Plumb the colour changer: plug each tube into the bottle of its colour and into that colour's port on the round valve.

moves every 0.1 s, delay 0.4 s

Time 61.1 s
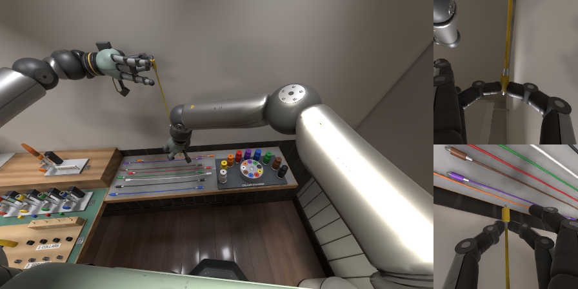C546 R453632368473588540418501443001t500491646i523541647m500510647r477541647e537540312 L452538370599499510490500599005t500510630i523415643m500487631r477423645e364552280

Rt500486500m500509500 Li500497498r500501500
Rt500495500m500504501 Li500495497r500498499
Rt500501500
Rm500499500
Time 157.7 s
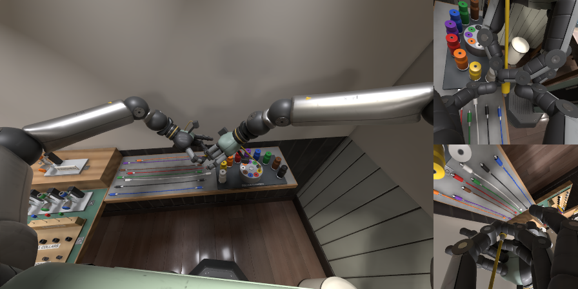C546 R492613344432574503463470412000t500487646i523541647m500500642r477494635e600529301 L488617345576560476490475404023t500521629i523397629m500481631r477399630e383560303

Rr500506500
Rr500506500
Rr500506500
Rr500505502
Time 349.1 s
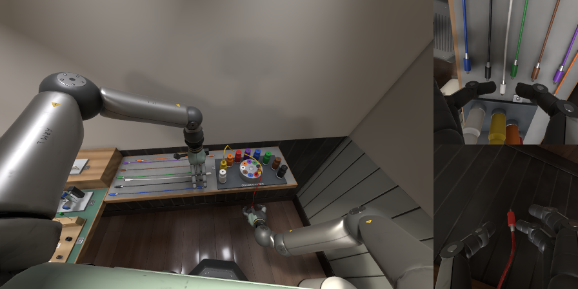C546 R552715331509567573413541473029t500476645i523541647m500522647r477541647e602609278 L477652353500600500486500599025t500522629i523397629m500480631r477398629e421539323

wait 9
R496500501499500502500
R493501503498500503500
R492501503
R493501504499500502500
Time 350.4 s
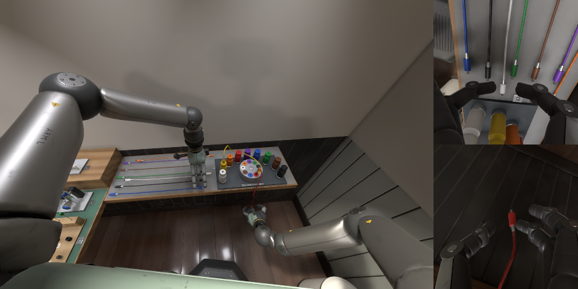C546 R552715331509567573413541473029t500476645i523541647m500522647r477541647e602609278 L477652353500600500486500599025t500522629i523397629m500480631r477398629e421539323

R496500503
R499500502
hold
hold
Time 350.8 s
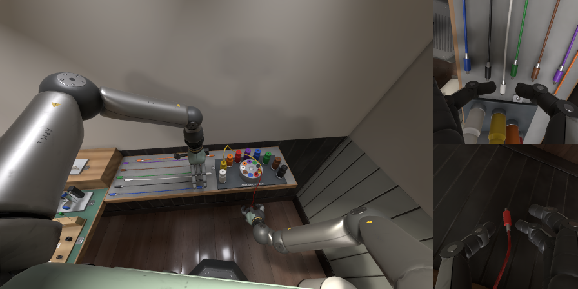C546 R549716332507569572412538472029t500476645i523541647m500522647r477541647e602609277 L477652353500600500486500599025t500522629i523397629m500480631r477398629e421539323

hold
Rt500510501m500493500
hold
Rt500511501m500493500
Rt500509499m500492499
Rt500506499m500492499
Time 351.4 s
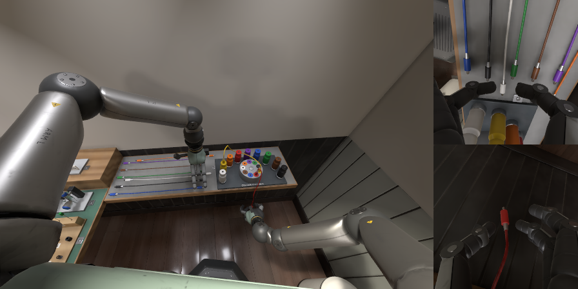C546 R549716333506570572411536472029t500476645i523541647m500522647r477541647e601609277 L477652353500600500486500599025t500522629i523397629m500480631r477398629e421539323

Rm500492498
Rt500505499m500491498
Rt500506499m500491498
Rt500508499m500491498
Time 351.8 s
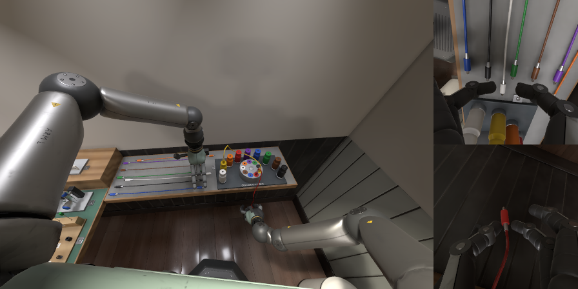C546 R549716333506570572411536472010t500486646i523541647m500514647r477541647e601609277 L477652353500600500486500599025t500522629i523397629m500480631r477398629e421539323

Rt500508498m500490496
Rt500509497m500488494
Rt500508496m500488495
Rt500494499m500503499
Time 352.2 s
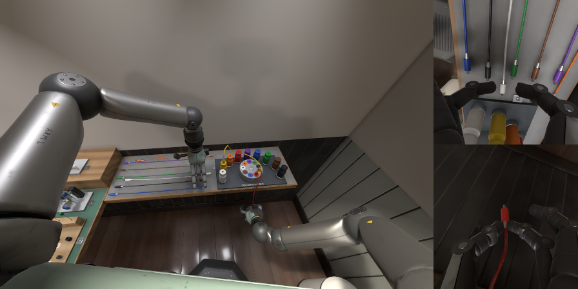C546 R549716333506570572411536472002t500489645i523541647m500509647r477541647e601609277 L477652353500600500486500599025t500522629i523397629m500480631r477398629e421539323

Rt500493497m500506499
hold
Rt500491499m500507500
Rt500492501m500506501
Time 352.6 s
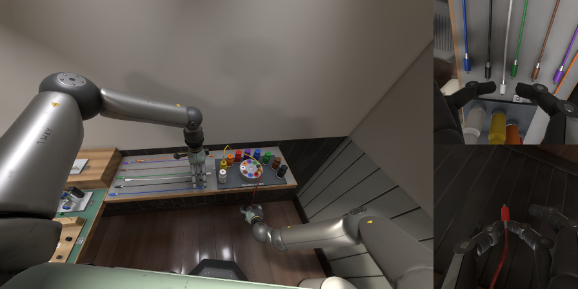C546 R549716333506570572411536472001t500491646i523541647m500509647r477541647e601609277 L477652353500600500486500599025t500522629i523397629m500480631r477398629e421539323

Rt500494502
Rt500498501
hold
Rm500501500
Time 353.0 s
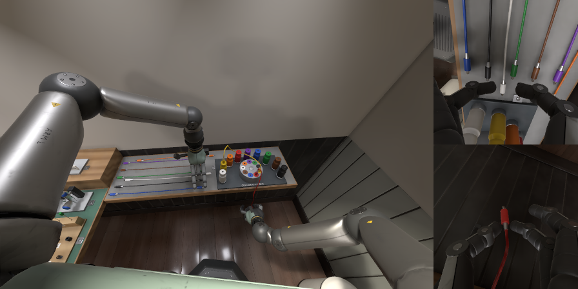C546 R549716333506570572411536472013t500484643i523541647m500515646r477541647e601609277 L477652353500600500486500599025t500522629i523397629m500480631r477398629e421539323

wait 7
R499498498
R499498496499500499500
hold
hold
hold
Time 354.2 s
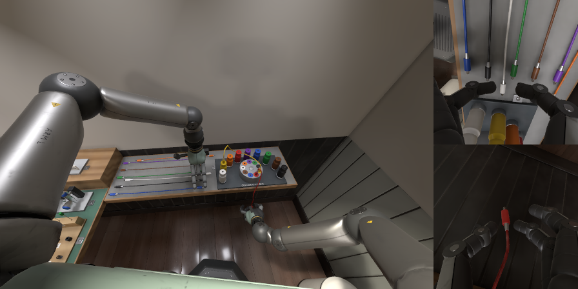C546 R549716333506570572411536472023t500479645i523541647m500520647r477541647e601609277 L477652353500600500486500599025t500522629i523397629m500480631r477398629e421539323

Rt500510501m500493500
hold
Rt500510500m500492500
Rm500492499
Rm500493498
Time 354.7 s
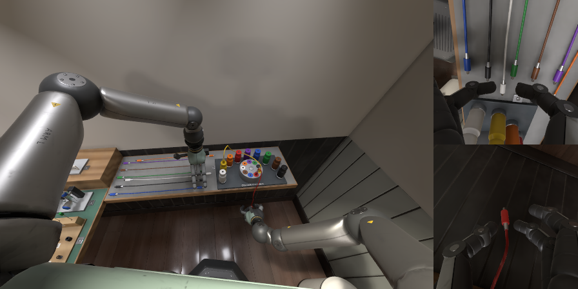C546 R549716332507570571411537472023t500479645i523541647m500519647r477541647e602609277 L477652353500600500486500599025t500522629i523397629m500480631r477398629e421539323

Rt500502500m500493498
Rt500504499m500490497
Rt500506498m500490496
Rt500507498m500489496
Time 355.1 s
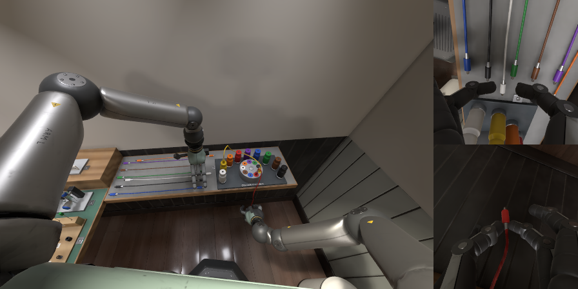C546 R549716332507570571411537472004t500489645i523541647m500511647r477541647e602609277 L477652353500600500486500599025t500522629i523397629m500480631r477398629e421539323

Rt500509497m500488495
Rt500510496
Rt500511495
Rt500489500m500506500
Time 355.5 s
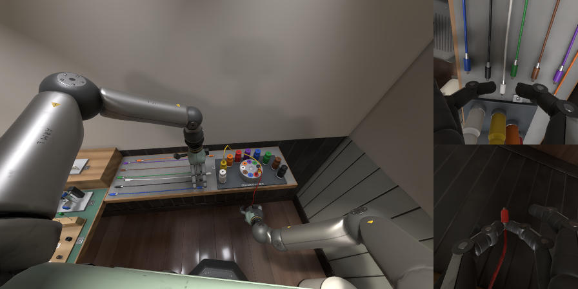C546 R549716332507570571411537472002t500489646i523541647m500508647r477541647e602609277 L477652353500600500486500599025t500522629i523397629m500480631r477398629e421539323

Rt500492498
Rt500493497m500506499
Rt500490499m500506499
Rt500494501m500507500
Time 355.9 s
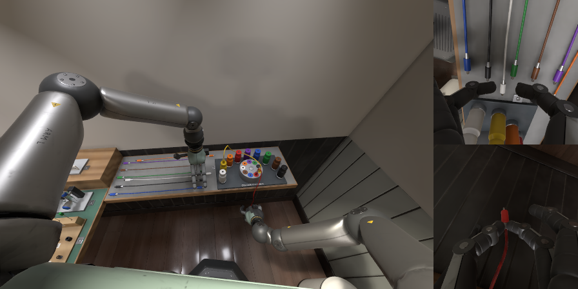C546 R549716332507570571411537472001t500490645i523541647m500509647r477541647e602609277 L477652353500600500486500599025t500522629i523397629m500480631r477398629e421539323

Rt500497502m500505501
hold
hold
hold
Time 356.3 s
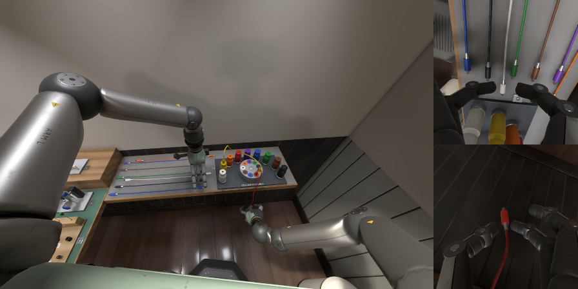C546 R549716332507570571411537472018t500480643i523541647m500516646r477541647e602609277 L477652353500600500486500599025t500522629i523397629m500480631r477398629e421539323

hold
hold
hold
hold
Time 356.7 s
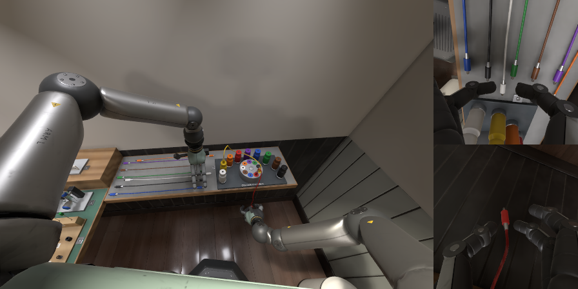C546 R549716332507570571411537472023t500478645i523541647m500519647r477541647e602609277 L477652353500600500486500599025t500522629i523397629m500480631r477398629e421539323

hold
hold
hold
R499500500501500501500
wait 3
Rt500511500m500493500
hold
Rt500510500m500493500
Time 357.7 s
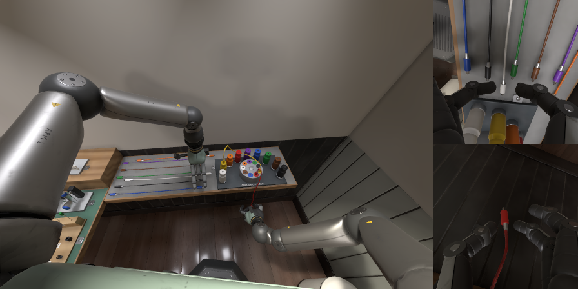C546 R548716332506570571411536472023t500478645i523541647m500520647r477541647e601609277 L477652353500600500486500599025t500522629i523397629m500480631r477398629e421539323

Rm500492499
Rm500493499
hold
Rt500503499m500492497
Rt500505498m500489496
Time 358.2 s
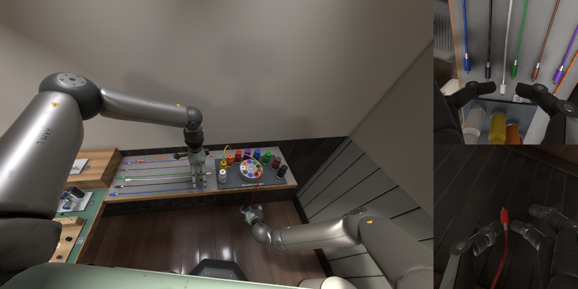C546 R548716332506570571411536472008t500487645i523541647m500513647r477541647e601609277 L477652353500600500486500599025t500522629i523397629m500480631r477398629e421539323

Rt500506497m500488495
Rt500508496m500488494
Rt500509496
Rt500510496
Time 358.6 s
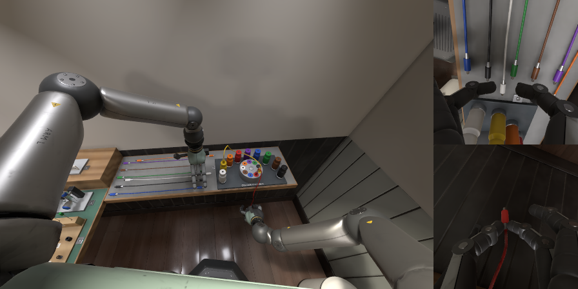C546 R548716332506570571411536472003t500488646i523541647m500509647r477541647e601609277 L477652353500600500486500599025t500522629i523397629m500480631r477398629e421539323

Rt500489500m500506500
Rt500491498m500506499
Rt500493497
Rt500491499m500507500
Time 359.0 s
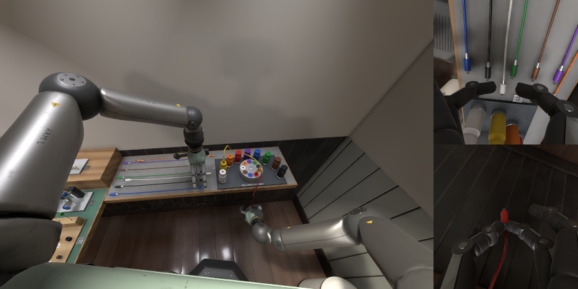C546 R548716332506570571411536472001t500489645i523541647m500507646r477541647e601609277 L477652353500600500486500599025t500522629i523397629m500480631r477398629e421539323

Rt500495501m500508501
Rt500497502m500506501
Rm500503501
Rt500501501
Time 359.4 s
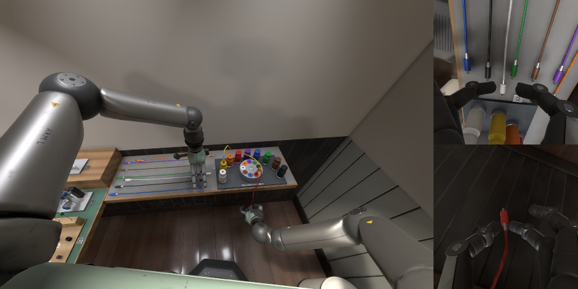C546 R548716332506570571411536472012t500482643i523541647m500512645r477541647e601609277 L477652353500600500486500599025t500522629i523397629m500480631r477398629e421539323

hold
hold
hold
hold
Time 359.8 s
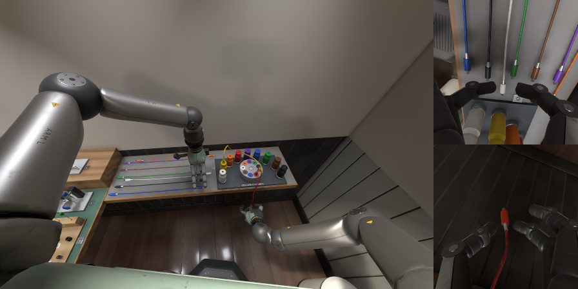C546 R548716332506570571411536472023t500478644i523541647m500519646r477541647e601609277 L477652353500600500486500599025t500522629i523397629m500480631r477398629e421539323

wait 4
R499499500
R499499501
hold
hold
hold
Rt500511500m500494500
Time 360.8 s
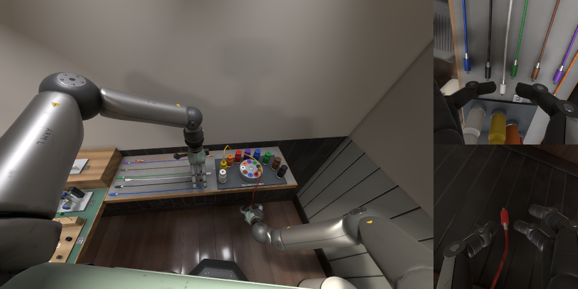C546 R548716333506570571411536472023t500479645i523541647m500519646r477541647e601609277 L477652353500600500486500599025t500522629i523397629m500480631r477398629e421539323

hold
Rt500510500m500493500
Rm500493500
Rm500492499
hold
Rt500502499m500491497
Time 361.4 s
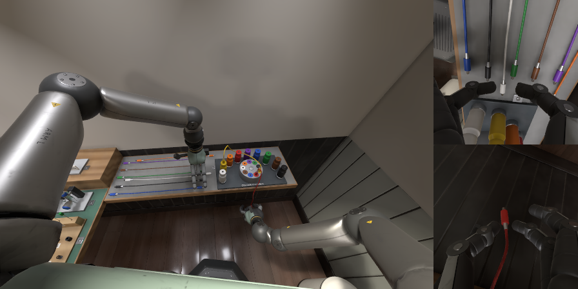C546 R548716333506570571411536472013t500485645i523541647m500516647r477541647e601610277 L477652353500600500486500599025t500522629i523397629m500480631r477398629e421539323

Rt500504499m500490497
Rt500505498m500489496
Rt500507498m500488495
Rt500509497
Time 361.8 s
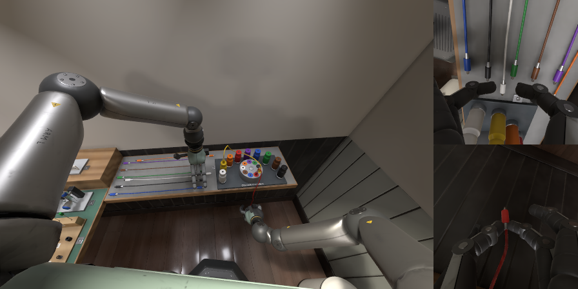C546 R548716333506570571411536472004t500489645i523541647m500510647r477541647e601610277 L477652353500600500486500599025t500522629i523397629m500480631r477398629e421539323

Rt500510496
Rt500489500m500506500
Rt500492497m500506499
hold
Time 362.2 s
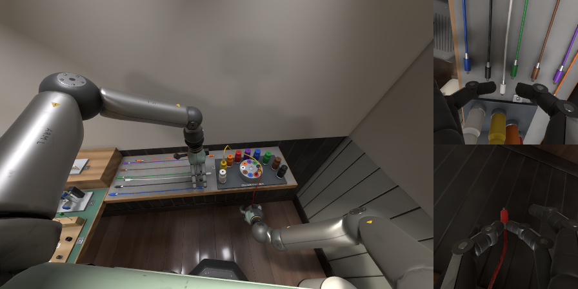C546 R548716333506570571411536472001t500488646i523541647m500508647r477541647e601610277 L477652353500600500486500599025t500522629i523397629m500480631r477398629e421539323

Rt500490499m500506500
Rt500494501m500508501
Rt500497502m500506501
hold
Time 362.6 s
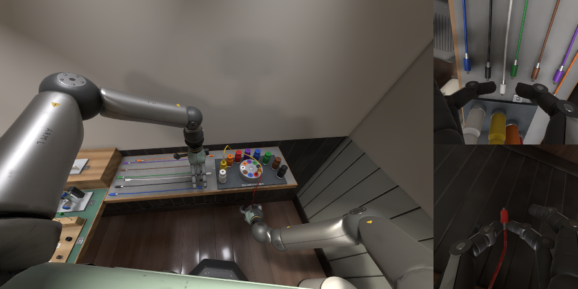C546 R548716333506570571411536472009t500484645i523541647m500511646r477541647e601610277 L477652353500600500486500599025t500522629i523397629m500480631r477398629e421539323

hold
Rt500501500
Rt500501500
hold
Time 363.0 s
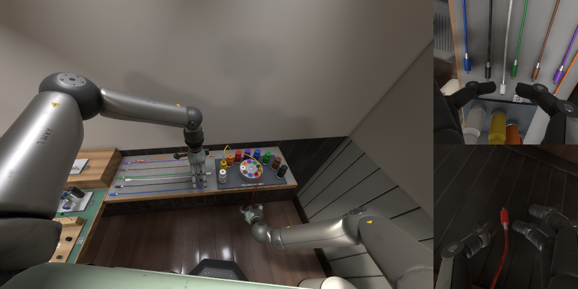C546 R548716333506570571411536472023t500477644i523541647m500518646r477541647e601610277 L477652353500600500486500599025t500522629i523397629m500480631r477398629e421539323

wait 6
R500499500
hold
R499499500
hold
hold
hold
Rt500511500m500493500
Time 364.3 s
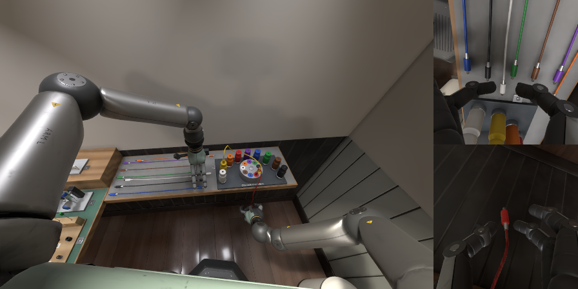C546 R548716333506570571411536472023t500478645i523541647m500519647r477541647e601609277 L477652353500600500486500599025t500522629i523397629m500480631r477398629e421539323

hold
Rt500510500m500493500
Rm500492499
Rm500493499
Rm500493499
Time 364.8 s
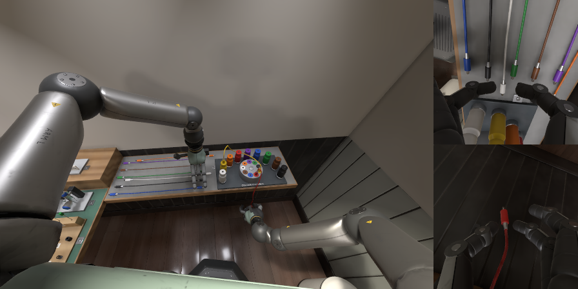C546 R548716333506570571411536472016t500482645i523541647m500517647r477541647e601610277 L477652353500600500486500599025t500522629i523397629m500480631r477398629e421539323

Rt500503499m500491497
Rt500505498m500489496
Rt500507497m500488494
Rt500509497
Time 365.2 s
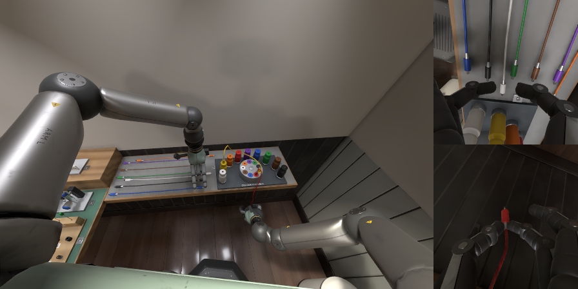C546 R548716333506570571411536472004t500489646i523541647m500510647r477541647e601610277 L477652353500600500486500599025t500522629i523397629m500480631r477398629e421539323

Rt500510496
Rt500511495m500488494
hold
hold
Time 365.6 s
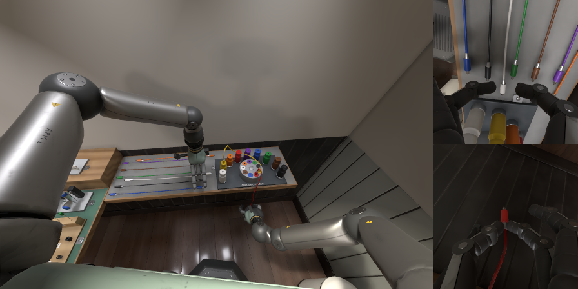C546 R548716333506570571411536472001t500489645i523541647m500508646r477541647e601610277 L477652353500600500486500599025t500522629i523397629m500480631r477398629e421539323

hold
hold
Rt500491499m500505499
Rt500493497
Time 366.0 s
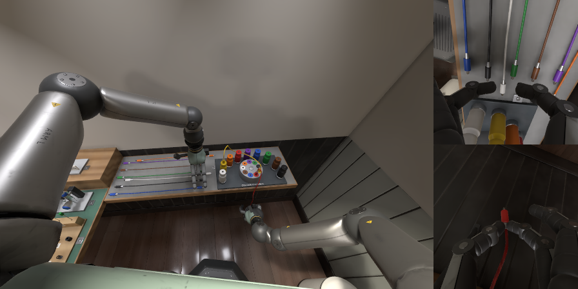C546 R548716333506570571411536472001t500490645i523541647m500509646r477541647e601610277 L477652353500600500486500599025t500522629i523397629m500480631r477398629e421539323

Rt500493497m500506499
Rt500489499m500507500
Rt500493502m500507501
Rt500496502
Rt500500502
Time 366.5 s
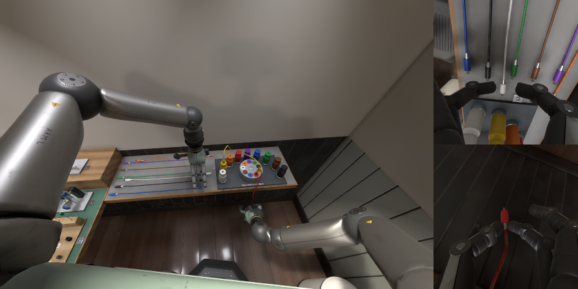C546 R548716333506570571411536472005t500487644i523541647m500510646r477541647e601610277 L477652353500600500486500599025t500522629i523397629m500480631r477398629e421539323

hold
hold
hold
hold
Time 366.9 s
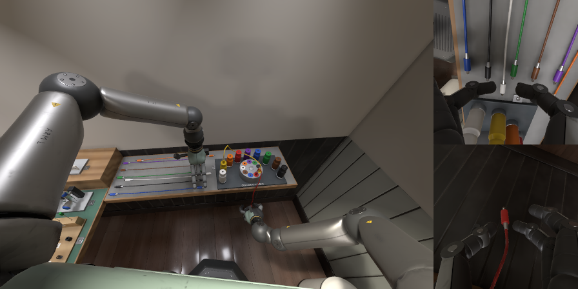C546 R548716333506570571411536472023t500478644i523541647m500519646r477541647e601610277 L477652353500600500486500599025t500522629i523397629m500480631r477398629e421539323

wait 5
R500500500500499499500
hold
hold
R499499500
hold
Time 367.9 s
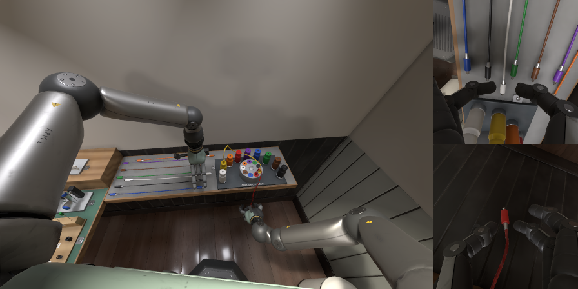C546 R548716333506570571411536472023t500479645i523541647m500520646r477541647e601610277 L477652353500600500486500599025t500522629i523397629m500480631r477398629e421539323

hold
R500499499t500509500m500494501
Rt500511500
Rt500510500m500493500
Rm500492499
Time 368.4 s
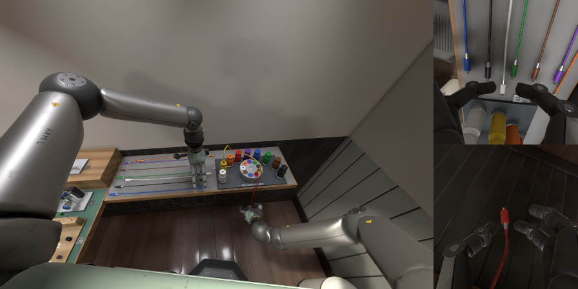C546 R548716334506570571412537471023t500479645i523541647m500520646r477541647e601610278 L477652353500600500486500599025t500522629i523397629m500480631r477398629e421539323

Rm500492498
Rm500493499
Rt500503500m500491498
Rt500504499m500490497
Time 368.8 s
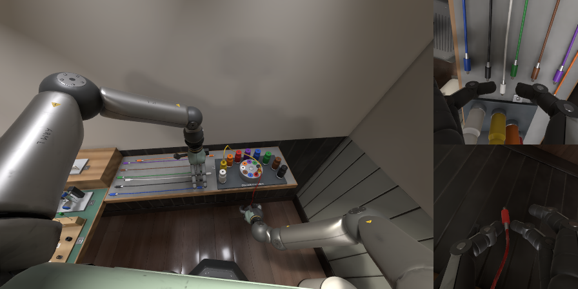C546 R548716334506570571412537471009t500487645i523541647m500514647r477541647e601610278 L477652353500600500486500599025t500522629i523397629m500480631r477398629e421539323

Rt500506499m500489496
Rt500508498m500488495
Rt500510497
Rt500511495
R500498498
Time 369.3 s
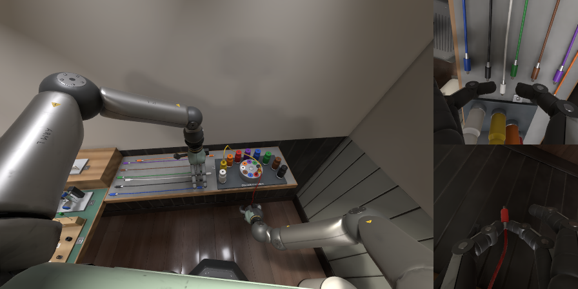C546 R548716334506570571412537471003t500488646i523541647m500509647r477541647e601610278 L477652353500600500486500599025t500522629i523397629m500480631r477398629e421539323

R503491492498500503500
R507482486495501506500
R509475482493501508500
R509472480492500509500
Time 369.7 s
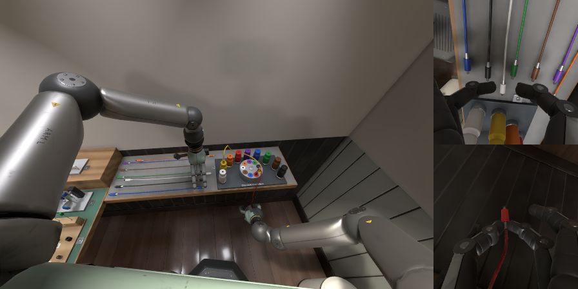C546 R548716334506570571412537471001t500490646i523541647m500509647r477541647e601610278 L477652353500600500486500599025t500522629i523397629m500480631r477398629e421539323

R509467481492498509500e538469485
R507462485493497508500e534466486
R506457489494496507500e531464485
R504454494495494505500
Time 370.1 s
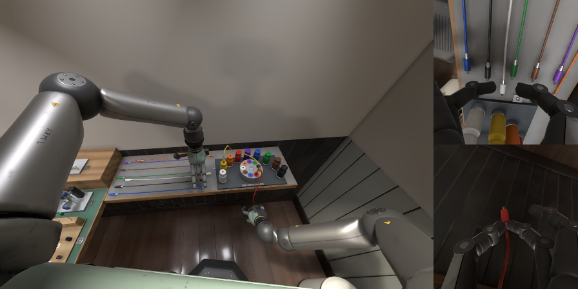C546 R550710328501575567409528470001t500491645i523541647m500510647r477541647e611604274 L477652353500600500486500599025t500522629i523397629m500480631r477398629e421539322

R503452496496493504500
R503451497497493503500
R503451498497493503500
R502452498496493503500
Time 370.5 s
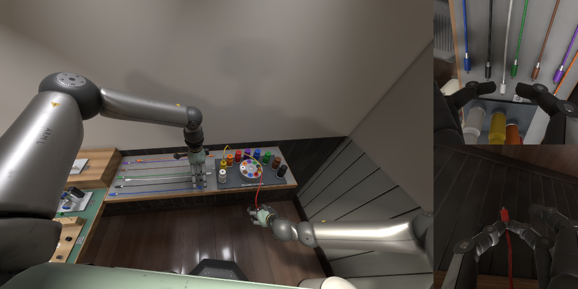C546 R554694322490581558408514464001t500491645i523541647m500510647r477541647e626589267 L477651353500600500486500599025t500522629i523397629m500480631r477398629e421539323

R501452499496493502500e511469492
R500452501497493502500
R496452503497495502500
R493452506498497501500
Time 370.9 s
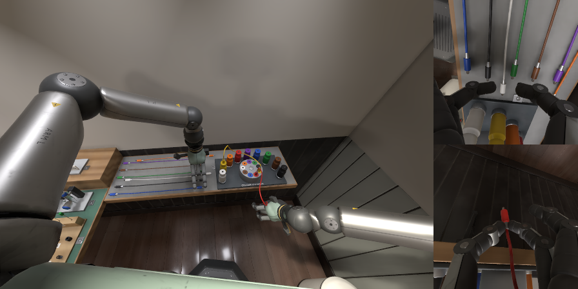C546 R555676320481583553411508455001t500491645i523541647m500510647r477541647e636574259 L477652353500600500486500599025t500522629i523397629m500480631r477398629e421539323

R490454510499498501500
R486454512
R485455513e492479525
R485455514
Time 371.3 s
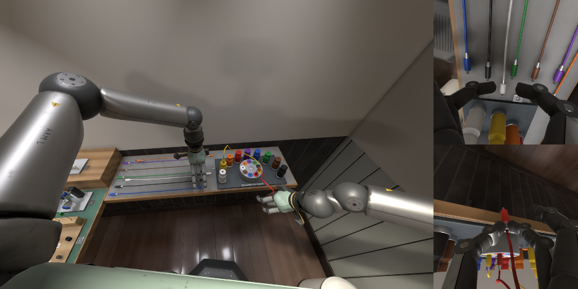C546 R555652320472584546416501446001t500491645i523541647m500510648r477541647e639562255 L477651353500600500486500599025t500522629i523397629m500480631r477398629e421539323

R485456514
R484456514500501499500
R483459518500504499500
R482464522500507500500
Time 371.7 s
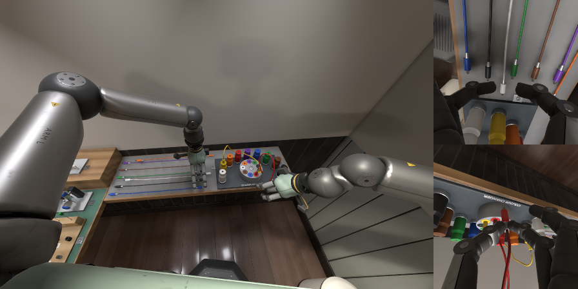C546 R550631325470584545417500444001t500491645i523541647m500510647r477541647e638554262 L477651353500600500486500599025t500522629i523397629m500480631r477398629e421539323

R480470527500510500500
R480474531500513500500
R480478533500516500500e463476538
R481482532500518499500e459471535
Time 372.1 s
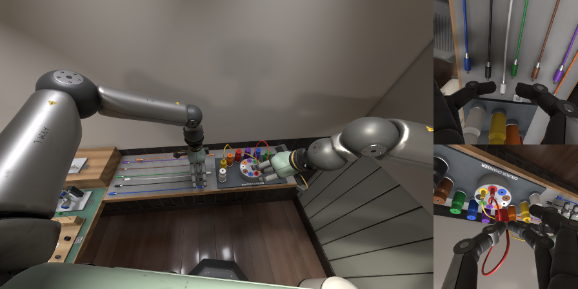C546 R544611332472584545416500446001t500491645i523541647m500510647r477541647e632543272 L477650353500600500486500599025t500522629i523397629m500480631r477398629e421538322

R482488531499520499500e454467531
R485494529499522500500e453467524
R489499525499523500500e453469519
R492504521499523500500e452475516
